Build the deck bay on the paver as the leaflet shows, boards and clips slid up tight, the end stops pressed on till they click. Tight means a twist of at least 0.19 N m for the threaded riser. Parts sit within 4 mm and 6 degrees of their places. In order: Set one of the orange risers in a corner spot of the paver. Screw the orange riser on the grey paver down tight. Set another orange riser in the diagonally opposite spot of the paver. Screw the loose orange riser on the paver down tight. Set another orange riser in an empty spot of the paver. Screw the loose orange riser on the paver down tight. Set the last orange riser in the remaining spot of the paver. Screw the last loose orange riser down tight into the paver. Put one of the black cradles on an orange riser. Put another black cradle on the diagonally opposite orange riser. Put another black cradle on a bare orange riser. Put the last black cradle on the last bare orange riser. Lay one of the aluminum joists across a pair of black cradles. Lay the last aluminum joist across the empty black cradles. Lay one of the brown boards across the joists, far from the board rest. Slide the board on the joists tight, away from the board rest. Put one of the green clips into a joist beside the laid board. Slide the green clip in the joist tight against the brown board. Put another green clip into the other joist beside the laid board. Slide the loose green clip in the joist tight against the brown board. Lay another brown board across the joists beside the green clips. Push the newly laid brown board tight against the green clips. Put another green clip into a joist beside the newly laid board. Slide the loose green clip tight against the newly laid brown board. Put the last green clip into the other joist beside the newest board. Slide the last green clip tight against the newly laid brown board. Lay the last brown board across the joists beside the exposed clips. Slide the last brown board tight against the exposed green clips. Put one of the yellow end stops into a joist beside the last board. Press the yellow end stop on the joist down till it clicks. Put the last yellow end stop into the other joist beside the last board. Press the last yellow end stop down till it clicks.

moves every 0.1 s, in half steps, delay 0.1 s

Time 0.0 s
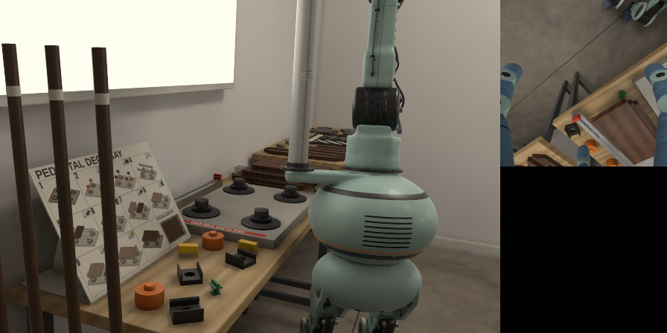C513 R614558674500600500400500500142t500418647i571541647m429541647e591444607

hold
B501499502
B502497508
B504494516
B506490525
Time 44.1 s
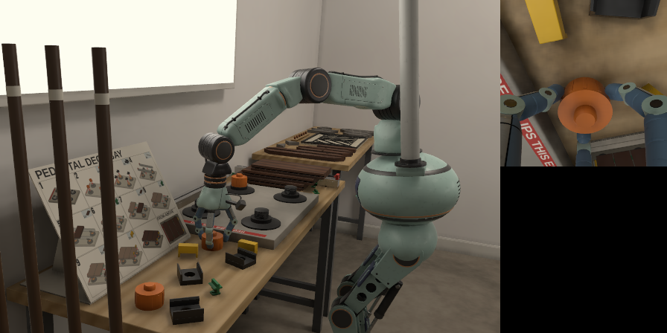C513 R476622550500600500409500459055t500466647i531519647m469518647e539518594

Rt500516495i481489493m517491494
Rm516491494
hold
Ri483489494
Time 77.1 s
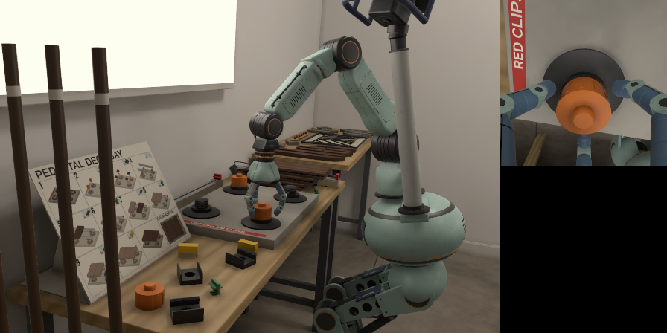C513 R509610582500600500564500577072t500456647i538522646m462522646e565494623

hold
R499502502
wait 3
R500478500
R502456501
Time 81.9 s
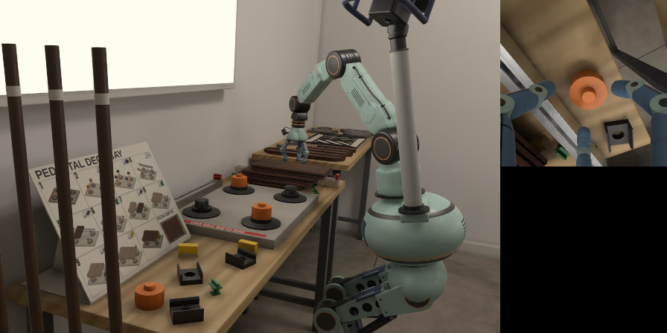C513 R551609763500600500599500515072t500456647i538522646m462522646e582500696

R514544499
R507544499
R503544499
R500536500
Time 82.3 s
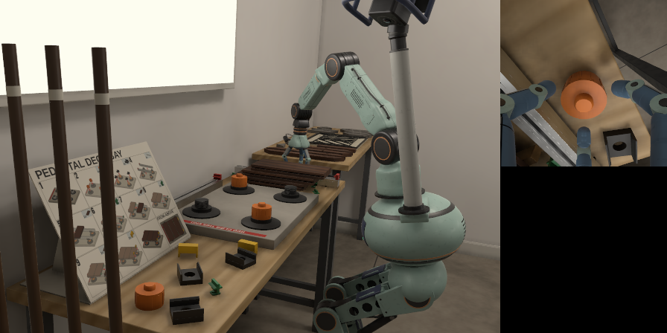C513 R554618763500600499599500515072t500456647i538522646m462522646e580504699

R500522500
hold
hold
hold
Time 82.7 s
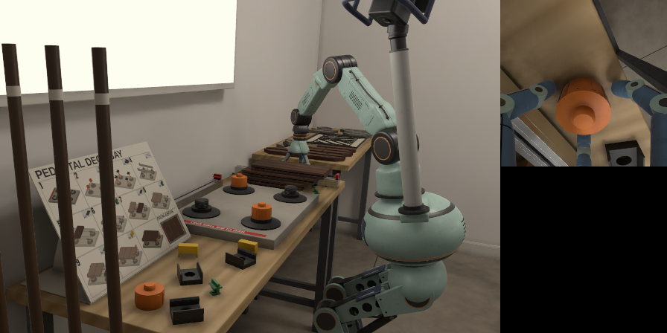C513 R554622763500600500599500515072t500456647i538522646m462522646e580505700

Rt500505500i496498500m504497500
hold
Rt500505500i496498500m504497500
Rt500505500i496498500m504498500
Rt500505500i496498500m504498500
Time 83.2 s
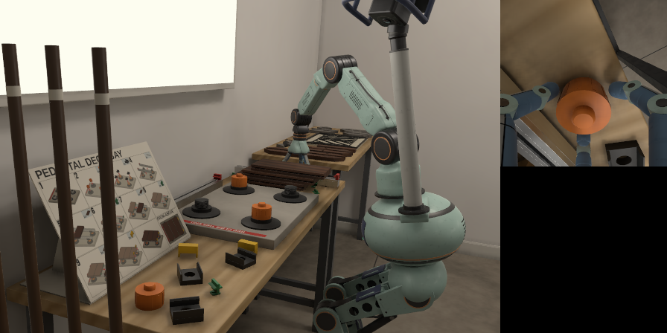C513 R554622763500600500599500515063t500461647i535520647m466520647e580505700

Rt500505500i496497500m504498500
Rt500505500i496497500m504497500
Rt500501500i496497500m500499500
Rt500503499i497498499m504498499
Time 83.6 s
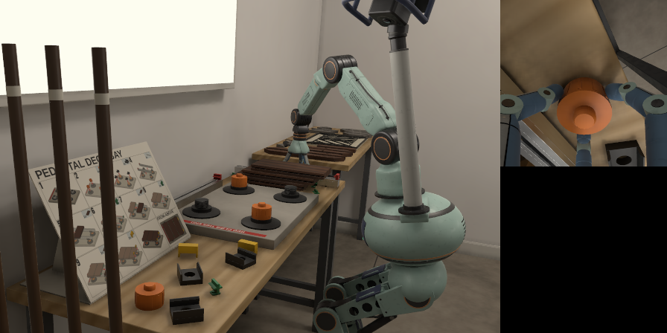C513 R554622763500600500599500515055t500465647i531518647m468518647e580505700

Rt500508498i490495497m510494497
Rt500514495i485491494m517491494
Rt500514496i484491494m517490494
Rm517490494
Rt500513496
hold
